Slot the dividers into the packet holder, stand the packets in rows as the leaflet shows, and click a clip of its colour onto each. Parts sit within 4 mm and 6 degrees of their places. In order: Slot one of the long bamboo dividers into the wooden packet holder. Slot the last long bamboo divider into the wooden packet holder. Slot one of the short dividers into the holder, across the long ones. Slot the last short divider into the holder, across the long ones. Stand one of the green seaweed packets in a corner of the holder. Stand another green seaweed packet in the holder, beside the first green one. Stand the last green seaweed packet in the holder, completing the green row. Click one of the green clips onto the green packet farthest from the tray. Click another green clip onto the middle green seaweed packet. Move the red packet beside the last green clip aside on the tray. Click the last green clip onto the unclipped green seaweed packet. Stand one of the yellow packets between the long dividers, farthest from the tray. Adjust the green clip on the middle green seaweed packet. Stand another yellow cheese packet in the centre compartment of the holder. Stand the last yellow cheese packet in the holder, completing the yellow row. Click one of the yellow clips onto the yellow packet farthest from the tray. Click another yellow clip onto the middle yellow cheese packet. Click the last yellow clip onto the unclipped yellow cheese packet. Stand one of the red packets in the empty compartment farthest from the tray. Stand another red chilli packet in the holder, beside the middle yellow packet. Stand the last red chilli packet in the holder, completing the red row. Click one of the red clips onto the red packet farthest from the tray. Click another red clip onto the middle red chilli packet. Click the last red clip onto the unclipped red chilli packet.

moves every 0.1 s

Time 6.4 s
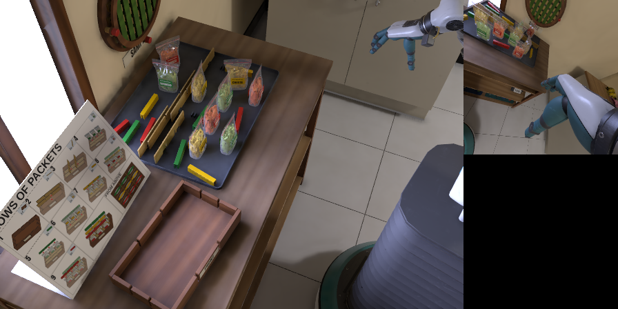C555 R614744507500600500420500560096t515488623i521606624m504606625r487607622l472604602e684750517

R500498498
hold
Ri501500500r500489501l500498501
Ri502500500m501500500r500458494l502476507
Ri502500500m502500500r502437467l506446496
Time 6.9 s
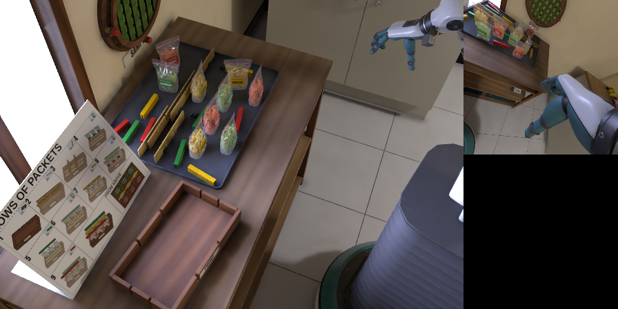C555 R614744507500600500420500560096t515488623i522605624m504606625r487590622l472597606e684750517

Rm502500500r503450448l507439468
Rl505462455
Rl501489465
Rl500500486
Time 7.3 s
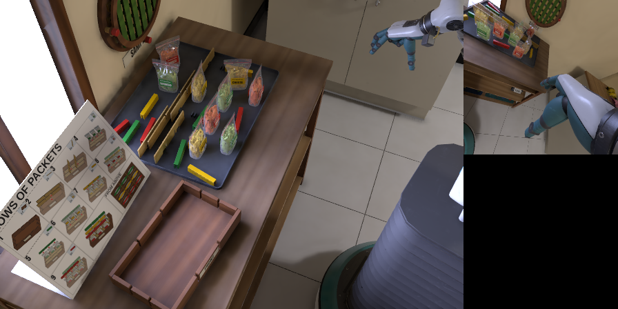C555 R614744507500600500420500560096t515488623i523606624m506606625r490540571l478538564e684750517

Rr500500495l501500495
Rl501501496
R498499497499500500500r500501497l500501497
R497499495498500501500
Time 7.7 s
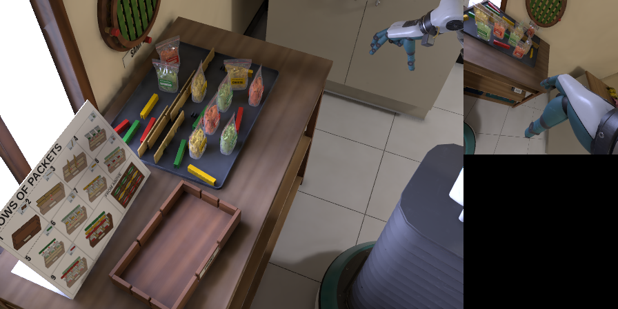C555 R613744507500600499420500560096t515488623i523606624m506606625r490540566l479539560e683750517

R496500492495499502500
R495500489493499503500
R494501486491499504500
R493500483489499505500
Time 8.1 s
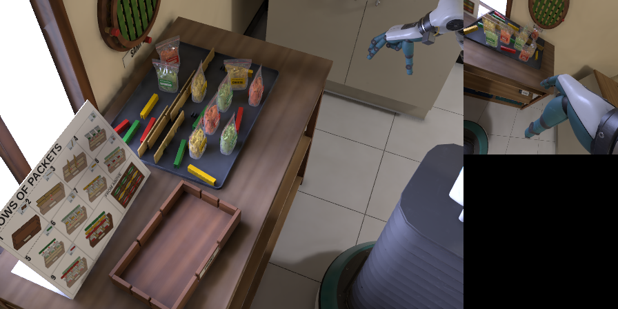C555 R611745502495599489419503559096t515488623i523606624m506606625r490541566l479539559e684751516

R492500480486498505500
R492499478484498505500
R491498476481499506500
R491495474478500506500
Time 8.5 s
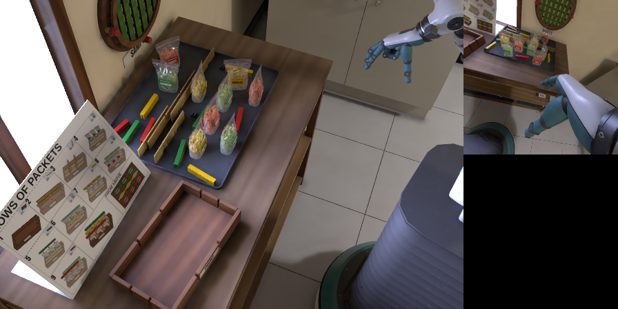C555 R608745494489594469418509556096t515488623i523606624m506606625r490541566l479539559e685753515

R492493472475500506500
R492489471472501505500
R493485471469502505500
R493481472466502504500
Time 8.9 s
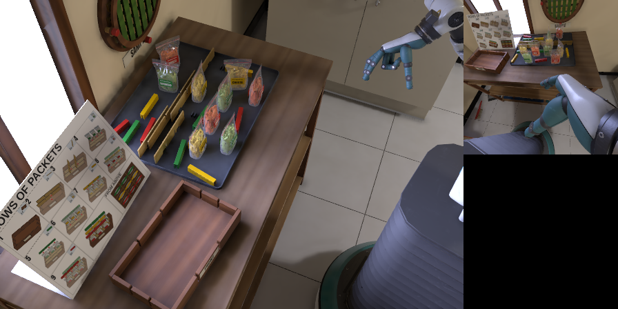C555 R604739480481571432417525550096t515488623i523606624m506606625r490541566l479539559e686757513

R494476474463503503500
R495471478460504502500
R495467484457505500500
R495463492453505498500
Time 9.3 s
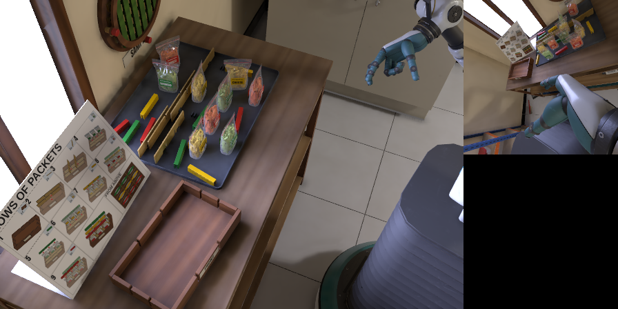C555 R602726472475523406419548533096t515488623i523606624m506606625r490541566l479539559e688761510

R495461501451505496500
R495460511449506494500
R495461522446506493500
R495463533444505491500
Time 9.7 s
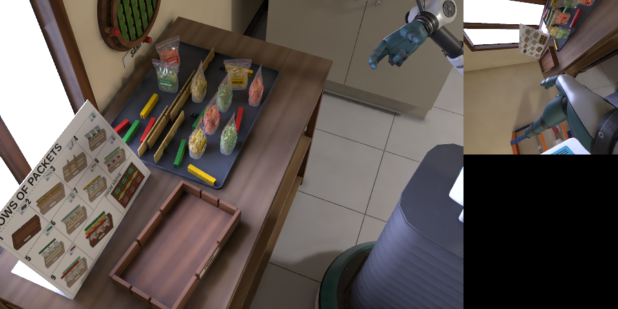C555 R600708478467458416425566496096t515488623i523606624m506606625r490541566l479539559e691765506

R494469545442504490500
R494476554441503490500
R494486562441503490500
R494497569440502489500
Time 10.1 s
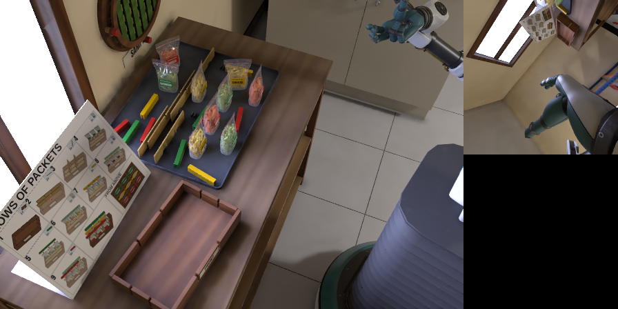C555 R597698504454416472434553448096t515488623i523606624m506606625r490541566l479539559e695769502

R495510575439502489500
R495522578439502490500
R497530578440502491500
R498532579443504493500
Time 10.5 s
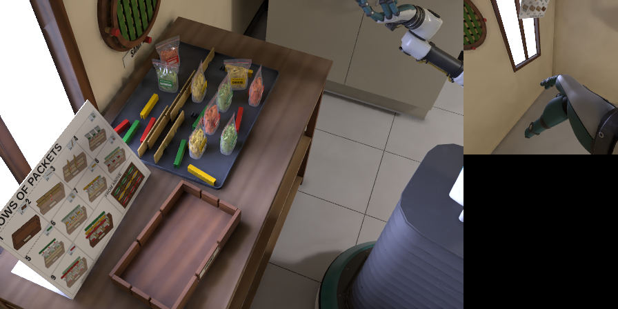C555 R596708539443430543437505423096t515488623i523606624m506606625r490541566l479539559e700771498

R500531579447507494500
R502527575454510494500
R505523567460511493500
R508522562463512493500
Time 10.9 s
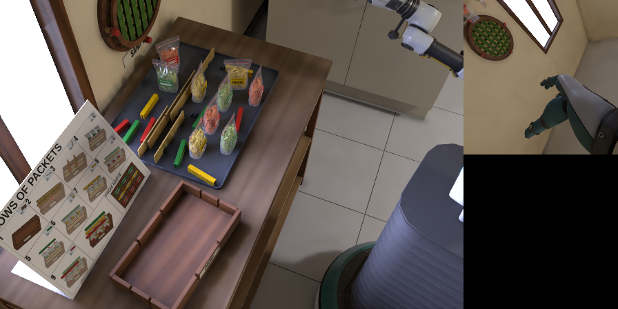C555 R598722570447475581427466441096t515488623i523606624m506606625r490541566l479539559e701768500

R510523555464512493500
R513525549464512494500
R516525542465511494500
R519526535466511495500
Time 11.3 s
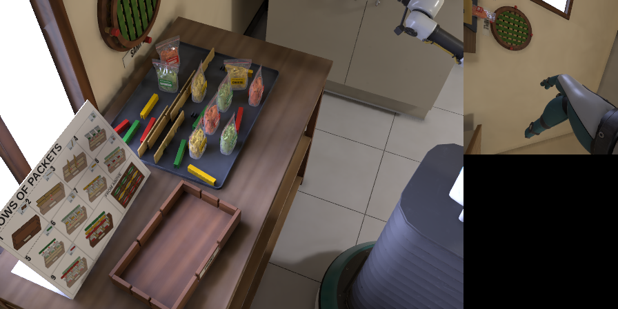C555 R604735590460523589416451475096t515488623i523606624m506606625r490541566l479539559e701763505

R520525528468511495500
R521525522469511495500
R521523515470510496500
R522522510471510496500
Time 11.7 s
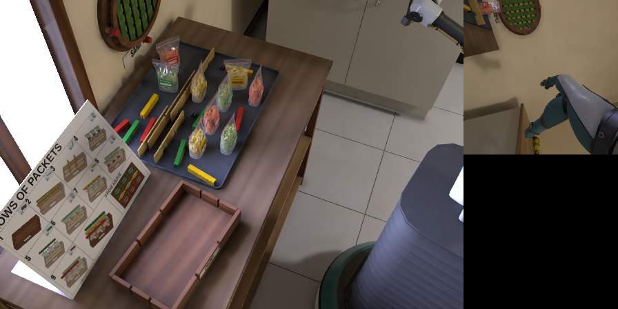C555 R613748598474561575413452509096t515488623i523606624m506606625r490541566l479539559e701757509

R522519504472509496500
R522517500473509496500
R521515497475509496500
R519513494477508496500
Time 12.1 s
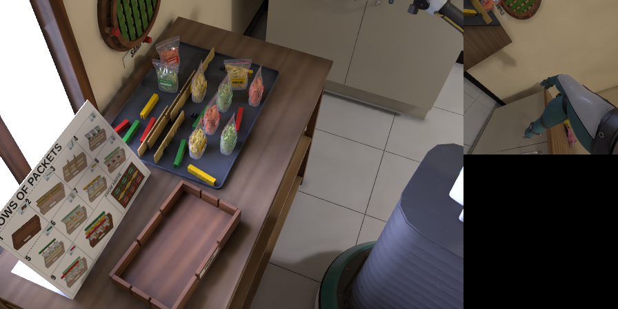C555 R622757598486586550413465536096t515488623i523606624m506606625r490541566l479539559e702752511

R518510492479507496500
R518508490480506496500
R516506489482506497500
R515504489484506497500
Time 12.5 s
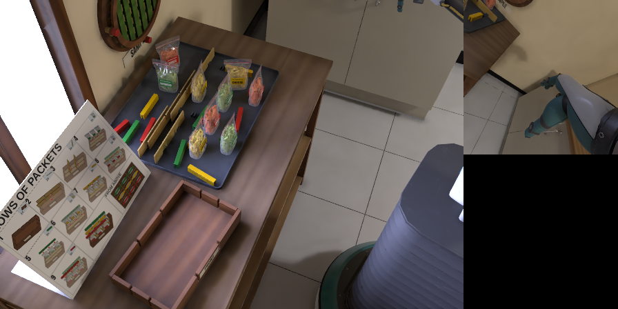C555 R629761594493596528415479549096t515488623i523606624m506606625r490541566l479539559e703748513

R514503489485505497500
R512501489487504497500
R510500490489503497500
R509499491491503498500
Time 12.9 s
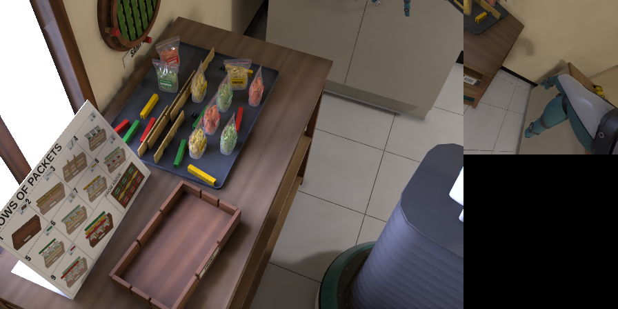C555 R634763589498600509418493558096t515488623i523606624m506606625r490541566l479539559e704745514

R508499492492502498500
R507499493494502498500
R504499494495501499500
R502498496
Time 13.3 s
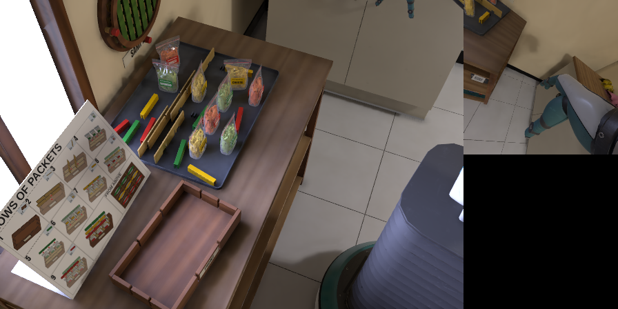C555 R637763587500600501420499560096t515488623i523606624m506606625r490541566l479539559e704743515

hold
hold
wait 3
R500497497
R500496497
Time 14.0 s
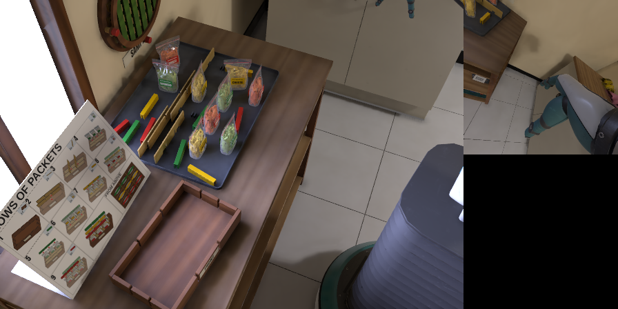C555 R637763586500600500420500560096t515488623i523606624m506606625r490541566l479539559e704743515

hold
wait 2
R500496498t500506501i500490501m500493500
R500494498t500512501i500485501m500488500
Rt500512501i501487500m500488500
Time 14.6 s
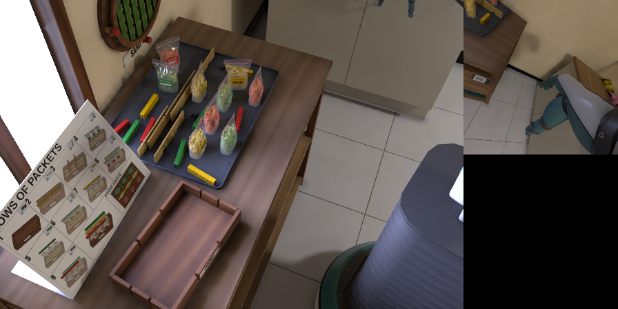C555 R637762586500600500420500560088t515494624i523596626m506600625r490541566l479539559e705742515

Rt500513500i501489500m500488500
Rt500512500i500488500m500488500
Rt500513500i500487500m500488500
Rt500512500i500488500m500488500
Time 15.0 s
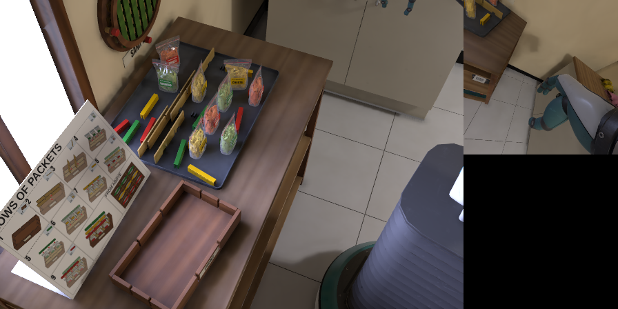C555 R637762586500600500420500560057t515510624i524580625m506584625r490541566l479539559e704742515

Rt500511500i500488500m500488500
Rt500510500i500495500m500488500
Rt500508500i500496500m500495500
Rt500503500m500496500
